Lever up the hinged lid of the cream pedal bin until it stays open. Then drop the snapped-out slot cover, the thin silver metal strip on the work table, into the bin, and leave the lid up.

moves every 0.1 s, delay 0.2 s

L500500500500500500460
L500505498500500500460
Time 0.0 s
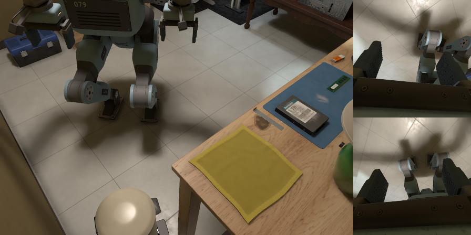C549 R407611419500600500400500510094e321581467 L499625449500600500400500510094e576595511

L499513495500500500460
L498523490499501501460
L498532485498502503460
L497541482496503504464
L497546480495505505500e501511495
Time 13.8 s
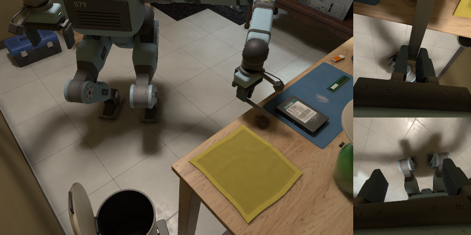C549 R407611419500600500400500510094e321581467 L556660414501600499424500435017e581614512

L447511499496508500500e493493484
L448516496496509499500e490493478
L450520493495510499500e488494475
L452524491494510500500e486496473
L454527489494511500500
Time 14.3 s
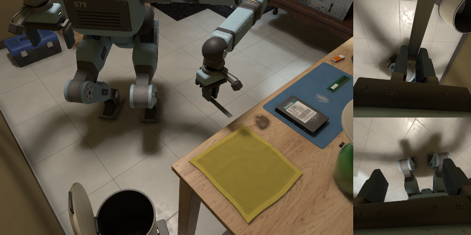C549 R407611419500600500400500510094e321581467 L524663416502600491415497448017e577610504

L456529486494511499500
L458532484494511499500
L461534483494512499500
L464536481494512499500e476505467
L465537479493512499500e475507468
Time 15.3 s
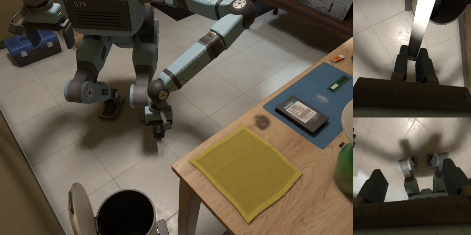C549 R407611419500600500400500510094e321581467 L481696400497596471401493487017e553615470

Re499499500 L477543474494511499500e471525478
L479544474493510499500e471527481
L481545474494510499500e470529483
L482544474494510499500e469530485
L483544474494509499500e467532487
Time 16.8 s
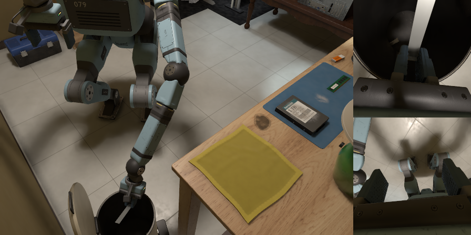C549 R407611419500600500400500510094e321581467 L450770362483587454405499532017e496667452

hold
hold
L501500500500500500540
L501500500500500500540
L500500500500500500540
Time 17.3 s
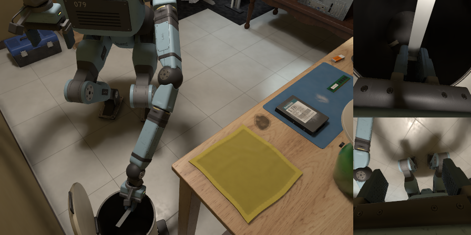C549 R407611419500600500400500510094e321581467 L449775362484587453405500532017e492673454

L500500500500500500540
L500500500500500500540
L500500500500500500537
hold
hold
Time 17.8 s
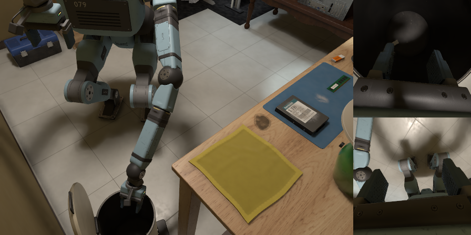C549 R407611419500600500400500510094e321581467 L450775362484587453405499532069e492673454

L500498500
L501491501
L503483503
L505472506e526467489
L508463510
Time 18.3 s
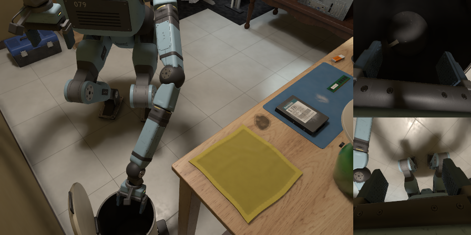C549 R407611419500600500400500510094e321581467 L450772362484587453405500532094e493671453

L512457514
L514454518500500500500
L517455521e542458503
L518457523
L518462523
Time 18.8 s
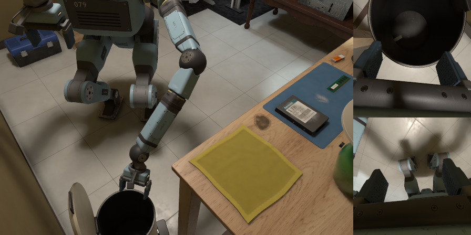C549 R407611419500600500400500510094e321582467 L455753368484586452405500532094e513650450

L517469522
L513478516
L509485511e514487506
L504493506
L501498501
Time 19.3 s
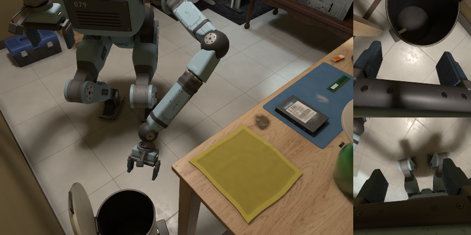C549 R407611419500600500400500510094e321582467 L464733380484586452405500532094e532635455

hold
hold
hold
L500500500
hold
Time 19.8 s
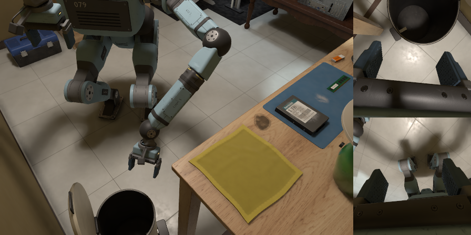C549 R407611419500600500400500510094e321582467 L465732381484587453405500532094e534633456

hold
hold
hold
hold
hold
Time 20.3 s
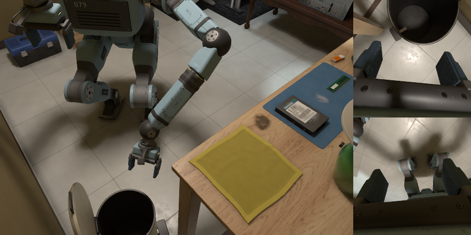C549 R407611419500600500400500510094e321582467 L465732381484587453405500532094e534633456

done
